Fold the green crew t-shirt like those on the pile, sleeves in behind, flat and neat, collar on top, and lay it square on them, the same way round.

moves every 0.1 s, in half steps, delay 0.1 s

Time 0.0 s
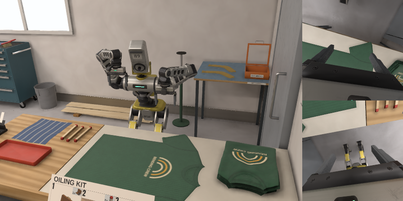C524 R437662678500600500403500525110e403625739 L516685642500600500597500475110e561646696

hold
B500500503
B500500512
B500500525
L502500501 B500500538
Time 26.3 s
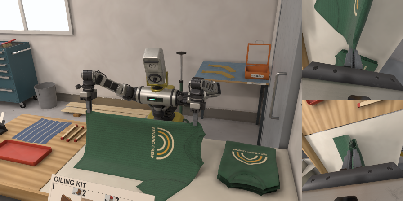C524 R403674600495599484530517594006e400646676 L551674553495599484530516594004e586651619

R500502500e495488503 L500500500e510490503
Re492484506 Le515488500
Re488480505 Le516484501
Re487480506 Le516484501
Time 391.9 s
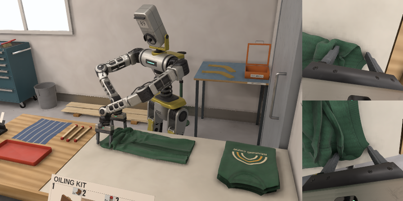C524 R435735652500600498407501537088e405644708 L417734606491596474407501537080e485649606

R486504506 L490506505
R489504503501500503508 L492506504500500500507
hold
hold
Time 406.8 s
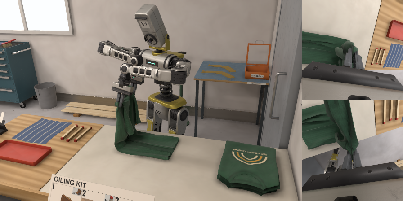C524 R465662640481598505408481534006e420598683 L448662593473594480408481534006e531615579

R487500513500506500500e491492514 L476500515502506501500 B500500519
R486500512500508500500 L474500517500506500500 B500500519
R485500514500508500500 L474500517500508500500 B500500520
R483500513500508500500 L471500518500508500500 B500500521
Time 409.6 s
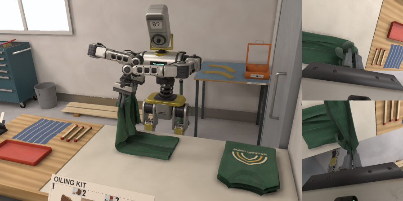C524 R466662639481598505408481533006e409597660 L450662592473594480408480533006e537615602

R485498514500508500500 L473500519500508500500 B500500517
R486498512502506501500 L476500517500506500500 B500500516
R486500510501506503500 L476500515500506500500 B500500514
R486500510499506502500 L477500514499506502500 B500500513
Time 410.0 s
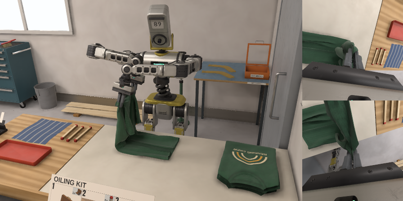C524 R465662639481598505408481533006e407597658 L449662592473594480408481533006e536615605

R488500511500506500500 L479500514499506502500 B500500512
R490500511500506500500 L481500513500506500500 B500500511
R491500510500506500500 L482500511 B500500509
R491500508500504500500 L484500510500504500500 B500500508
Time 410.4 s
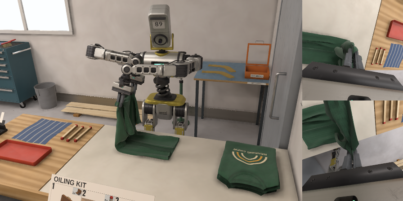C524 R465662640481598505408480534006e407598657 L448662593473594480408480534006e535615608

R491500508500504500500 L484500510500504500500 B500500506
R492500506 L487500506500504500500 B500500505
R494500504500502500500 L489500507 B500500504
R497500503 L492498506
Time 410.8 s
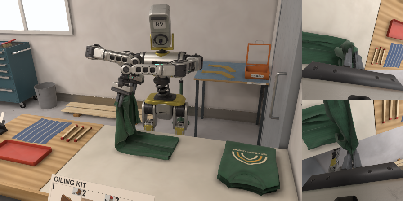C524 R464662640481598505408481535006e405598657 L447662593473594481408481535006e534615609

R497498503500502500500 L495498503500502500500
R497498503 L495500503
hold
R499506502 L497506501
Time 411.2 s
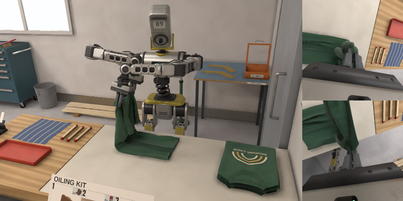C524 R464662641482598505409481536006e405598657 L446662594473594481409481536006e533615610

hold
hold
hold
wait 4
R505498497 L505498497
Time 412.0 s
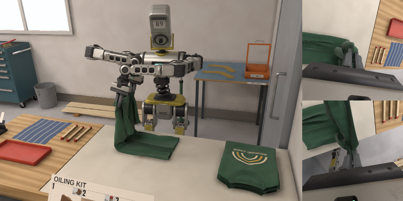C524 R463663641482598505409481536006e405599657 L446663594473594481409481536006e533616610

R512498495 L512498495
R519500493 L519498493
R524502491501500503500 L524502491501500503500
R530504486 L529506488
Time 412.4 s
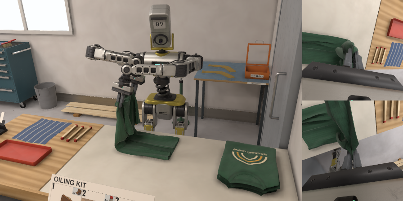C524 R466663640481598505409481536006e407598655 L449663593473594481409481536006e535615609

R537506484501500503500 L535508484501500503500
R541510484 L541510484501500503500
R545514483501500503500 L545512483501500503500
R546516481501502504500 L546514481501502503500
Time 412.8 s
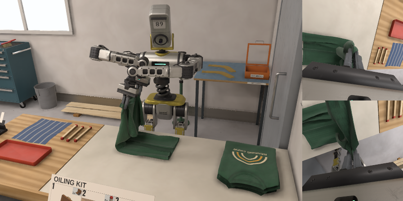C524 R474664636480598506409479536006e414598648 L457664590471594482409478536006e543617606

R546516481e553498465 L546516481501502503500
R546518481501500503500 L545518483501500503500
R543518482501500503500 L543520482501500503500
R542520482501500503500 L542522482503500503500
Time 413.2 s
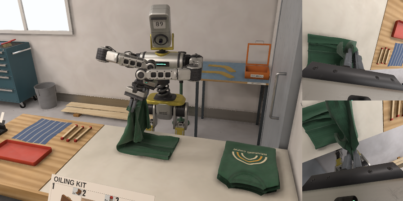C524 R484668632477597508410476536006e426598640 L466668586469593483410476536006e554619602

R539522483501500503500 L541522484503500503500
R539522483 L538522485501500504500
R538524485499500502500 L538524485
R538528485499500504500 L537526484501500503500
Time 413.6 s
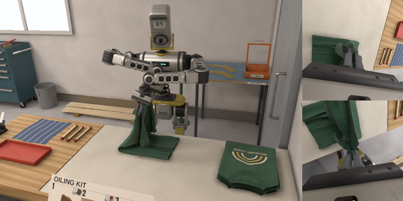C524 R493673629475597508410474536006e436601634 L475673583466593484411474536006e564623601

R537530484501500504500 L537530484
R537534484 L538536485501500503500
R537536484501500503500 L537536484501500503500
R536540486 L534540486501500503500
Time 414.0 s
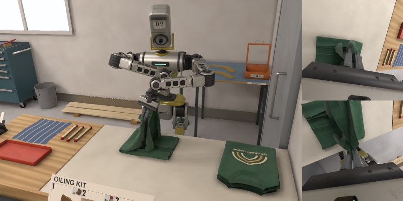C524 R501680625473596509411472536006e446605630 L483680579465592484411472536006e572627601

R533540488501500503500 L531540487501500504500
R531542489501500503500 L531542487
R529542488e542520495 L531542487501500503500
R527542488499500502500e542522495 L529544488503500503500
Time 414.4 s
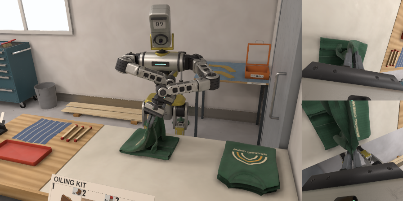C524 R508689623471595510412469536006e455612627 L490689577463592485412470536006e580632603

R525542489501500504500 L525544489
R521542492 L522542490501500503500
R520542492 L520542492
R520542492 L520542492499500502500
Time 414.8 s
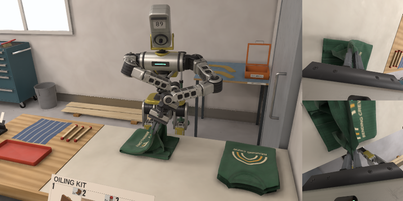C524 R513698621469594511413467536006e464618627 L495698574461591487412467535006e584637604

R519544493 L519542493
R519544493499500502500e523542501 L517544493e505512504
R517544493e518552504 L517544493e506516506
R514544494e513556504 L514544494499500502500e504520506
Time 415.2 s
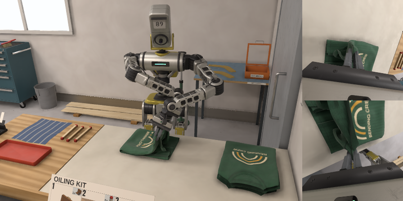C524 R517707619468594511413466536006e469625627 L499707573460591486412467535006e587641605

R512544495e511554506 L513544494e504522508
R510540495e512544508 L510540495
R508534496500500500500e512538508 L509534497502500501500
R505528497e508532507 L507528498
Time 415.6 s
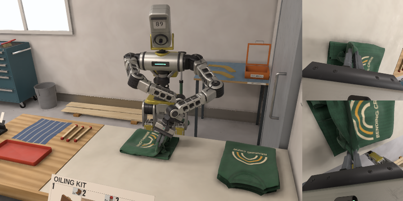C524 R519716618468594511413466536006e472636628 L502716572460590486413466535006e587645607

R504524499e508528507 L504524499
R504518499e506518506 L503518499
R503512499 L501512498
R500506500 L500506500
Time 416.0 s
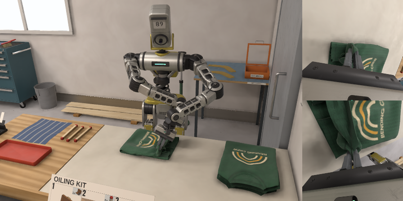C524 R520721618468594511413466536006e473642630 L503721571459590487413466535006e587648607

hold
hold
R500500500501500503500
hold
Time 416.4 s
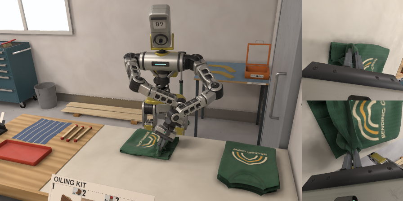C524 R520721618468594511413466536006e473642630 L503721571459590487413466535006e587648608

R500500500
hold
L501500498
R503500499501500498500 L503500497
R508502496499500497500 L508502496498500499500
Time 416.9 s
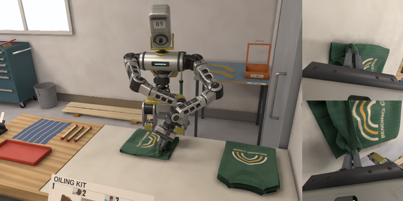C524 R520721617467594511413466535006e474643630 L503721571459590487413466535006e587648608

R512504495499500497500 L512504495
R516504495499500497500 L514504494499500497500
R516504495499500496500 L515504492499500496500
R516506495499500496500 L515506492499500496500
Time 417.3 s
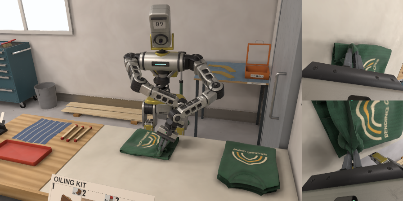C524 R523722616470595510412468536006e475643630 L506722570461591486412468536006e588648608

R514506494497500495500 L514508494499500497500
R514506494 L514508496497500497500
R512508495499500496500 L512506495497500495500
R512510495499500496500e503516505 L513508494
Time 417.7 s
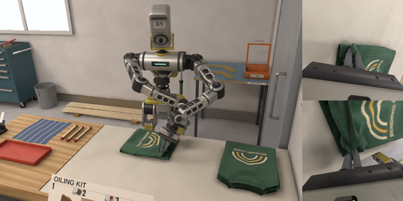C524 R526723615472596509411471536006e477644631 L509723569463592485411471536006e589648608

R512510495497500495500e502522507 L513510494499500497500
R512510495e503524509 L512512495497500495500
R510510495499500497500e503522509 L510512495
R509512497499500497500e501518509 L508512496499500497500
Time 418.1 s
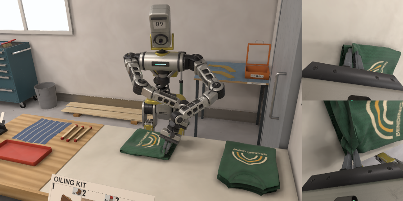C524 R529725614475597508411474536006e478648632 L511726568466593484411474536006e589648608

R507510498499500497500e500516506 L508508496499500497500
R506506500499500497500 L505504497
L503502499
hold
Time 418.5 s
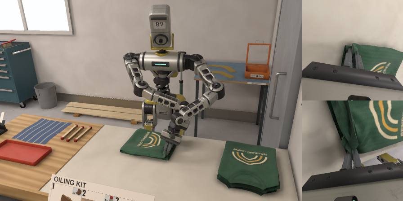C524 R530727614477597508410476537006e478651634 L512727567468593483410475537006e589648608

hold
hold
R500500500500500500514 L500500500500500500514
hold
hold
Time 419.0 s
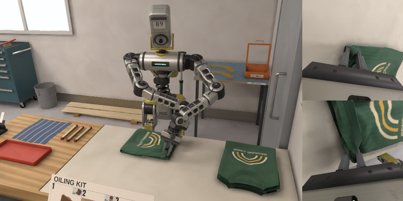C524 R530727614477597507410476537021e478651634 L513727567468593483410475537020e589649608

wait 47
R500500500500500500514 L500500500500500500514
hold
hold
hold
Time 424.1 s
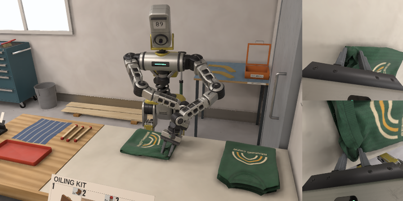C524 R530727614477597507410476537035e478651634 L512727567468593483410475537034e589649608

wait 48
R501498498
R503494499e501504503 L503494499
R505488497e501508504 L505488497
R508480496e503508503 L508478496501500498500
R508474496e499504502 L509474497
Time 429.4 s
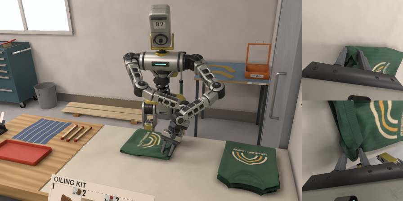C524 R531726613477597507410476537035e479652634 L513726567468593483410475537034e590648608

R507472498 L508470496499500497500
R505470497499500497500 L504470499
R503468499 L503468499499500497500
R498470499497500495500 L500470500499500496500
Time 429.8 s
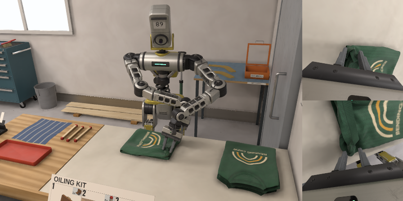C524 R532720613478597507410477537035e478651634 L514720566469593482410477537034e592645608

R493470502496500492500 L495468503499500491500
R488470505497500491500 L487470506497500489500
R484474505497500491500 L481476507495500488500
R480482508495500488491 L480484508495500488491
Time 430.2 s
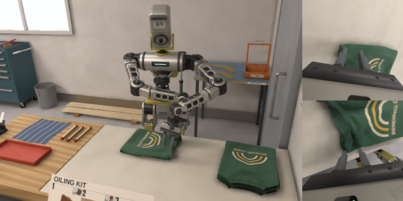C524 R531713613483598505409483537035e472649631 L513713567474595481409482537034e591641607

R479492508495500488500 L478492510500500487500
R476498509497500491490 L478498510502500488490
R475504511496500492500 L476502509504500487500
R475506511497500491492 L475504511504500487492
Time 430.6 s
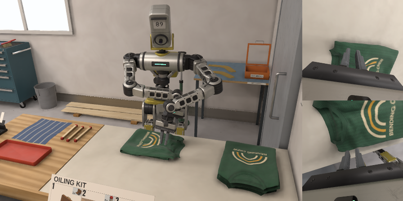C524 R526711615491600501408491537017e461649630 L509711569483597480408491537017e584639604

R474508510497500491500 L473508512504502489500
R476508509498500493492 L474510510503502490491
R480510508499500496500 L481510507502500492500
R487508506499500496500 L488506505502500494500
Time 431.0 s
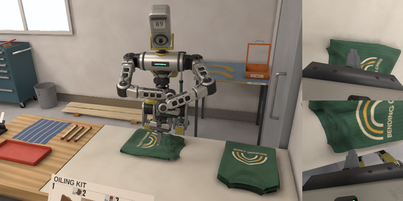C524 R521712617497600499407498538000e452650631 L503712571491598483407498538000e574639603

L495504503
hold
hold
R500500500
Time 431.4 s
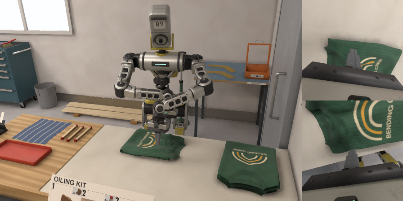C524 R519713618499600498407500538000e449651631 L502713572494599484407500538000e571640603

hold
R496498501500504500500 L502498501
R491498501500508500500 L504496501
R486494504500514500500 L508494502
R479492506500518500500 L511492504503500499500
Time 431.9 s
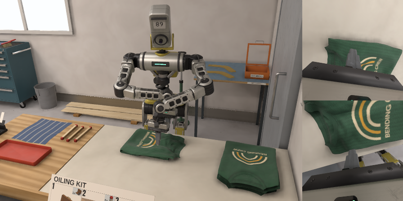C524 R518713618499600499409500541000e448651632 L502713572494598484407500538000e572640603

R470490507500526500500 L515490505503502499500
R464488507500534500500 L518490508
R457486509500540500500e457508516 L521488513503502499500
R453484510500546500500 L522484516
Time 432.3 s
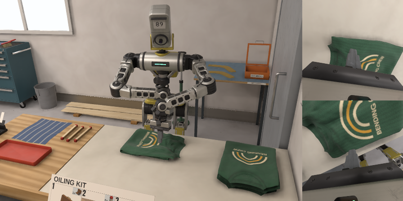C524 R511710620499600498420500560000e442651633 L506711573494599485408500539000e575638603

R444482509502552501500 L521482519503502499500
R440482510503558499500 L522484522505502497500
R440484510501560498500 L519486525505504497500e518484502
R441486508500560500500 L517490526
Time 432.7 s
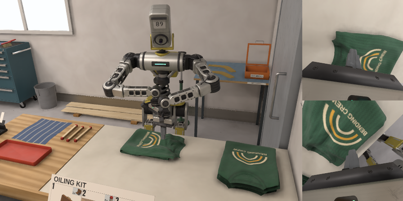C524 R499707622500600500450500586000e431652637 L511707578495599488408500540000e580636603

R443490507500558500500 L514492530503502499500
R444492505502558501510 L513494531505502497510
R442494503502560501500 L509498537505506497500
R439496499504560501517 L507500542505506497512
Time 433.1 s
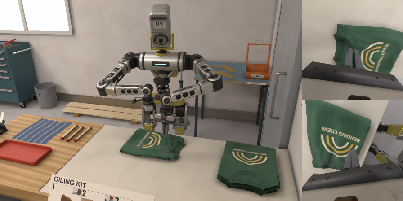C524 R487704623500600500491500600011e419652644 L513705584496599490409500542010e584634604

R439498493504560501500 L503500549505506497500
R437498488502560501509 L499500554505508497509
R436498484502560501500 L496502558505508497500
R439498480502558501509 L493502561505506497509
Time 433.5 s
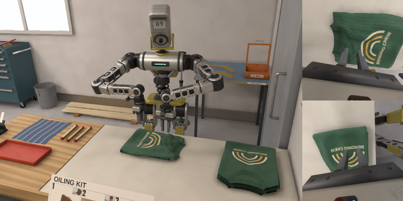C524 R474704621500600502536498593026e410652651 L514705595497600494412500547026e585634604

R443498475504558501500 L487500559505506497500
R445498474504560501508 L485500554505508497508
R450498471502560501500 L482500549507508498500
R457500471502560501509 L480500544507506498509
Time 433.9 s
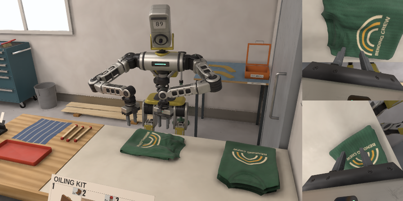C524 R461703616501600505573496569043e404651657 L511706607499600497415500552043e583635603

R464500469504558501500 L474500534505506497500
R470500469506558502509 L471500526503508497509
R474500469506558502500 L465500524503508497500e456496494
R476502469506558502508 L460500525503508499508
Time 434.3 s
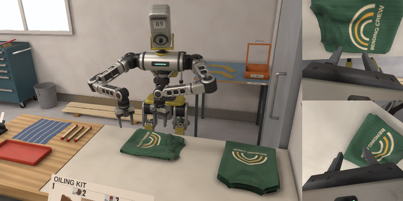C524 R454703609503600507595495531061e403651659 L505705614501600501417500556061e576637603

R477504467503558503500 L455500523503508499500
R477504467503558503509 L448500523503506499509
R479504466506560502500 L444500524503506497500
R480504464506558502509 L442500523503508497509
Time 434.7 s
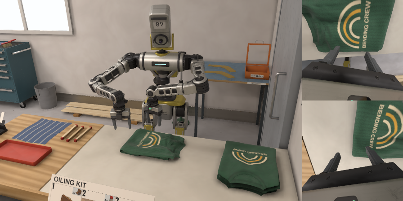C524 R449704602505599509599496487078e405651657 L495706620502600503420500560078e565637602

R484504465504552501500 L445500522503508499500
R487504469504548501509 L447500521502506501509
R490504474504542501500 L453500516502504501500
R493504477504534501508 L458500512503504499508
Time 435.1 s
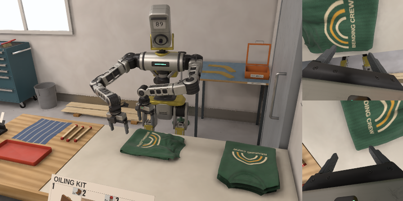C524 R446705595508599511587498450096e407652654 L483706624504600504424500565096e552638604

R493504481502526501500 L465500510
R496502486500520500500 L474500508500502500500
R497502491500514500500 L484500505500502500500
R500502494502508501500 L491500503
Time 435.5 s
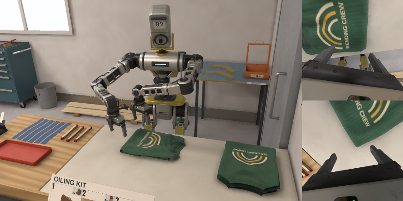C524 R445706592510599510576499435104e409652652 L477706626505600505425500566104e544639606

L496500501
hold
hold
hold
L500500500 B495500500
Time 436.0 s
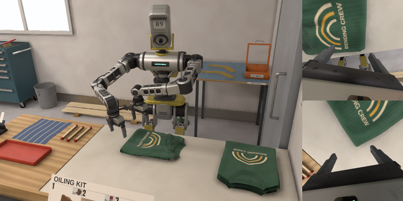C524 R445706591510599511575500433104e410652651 L476706626505600505425500566104e542639607

B482500500
R499498502 B465500500
R501496504497500501500 B454500500
R501496504 B452500500
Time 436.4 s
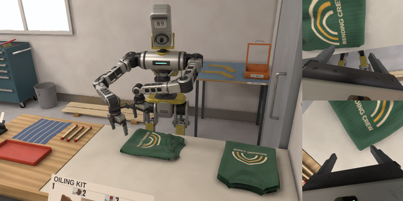C524 R447706600510599511575500434104e412652658 L478706635505600506425500566104e544639614

B459500500
B472500500
hold
B500500505
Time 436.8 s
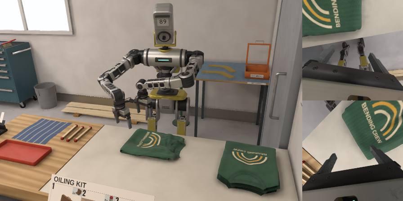C524 R450705616509599510575500434104e416652676 L482705651505600505425500566104e548639631

B503500512
B501500521
R504492501 L501494503 B500500528
B500500535
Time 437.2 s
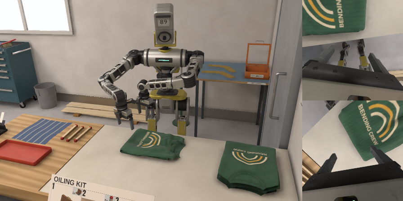C524 R455706612509599511578500437104e417652672 L485705649505600505422500563104e551639632

L501498498 B500500542
B500500549
B499500555
L502500501 B499500561
